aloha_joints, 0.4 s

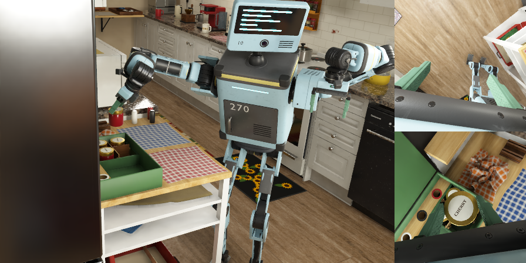R joints 141 59 -109 98 -108 109 -66, 514 -480 232, 7 -57 -82, -99 -12 0, 61. L joints 23 125 26 116 131 -93 36, 351 357 326, 0 0 -100, 0 -100 0, 110. Torso joints 428. Base. Camera 1952 424 848, -86 -32 -39, -37 93 6
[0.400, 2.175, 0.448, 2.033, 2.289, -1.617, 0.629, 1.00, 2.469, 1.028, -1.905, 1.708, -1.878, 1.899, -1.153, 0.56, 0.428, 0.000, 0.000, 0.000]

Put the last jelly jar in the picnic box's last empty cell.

[0.397, 2.175, 0.447, 2.036, 2.287, -1.614, 0.630, 1.00, 2.429, 0.892, -1.968, 1.685, -1.820, 1.834, -1.013, 0.47, 0.428, 0.000, 0.000, 0.000]
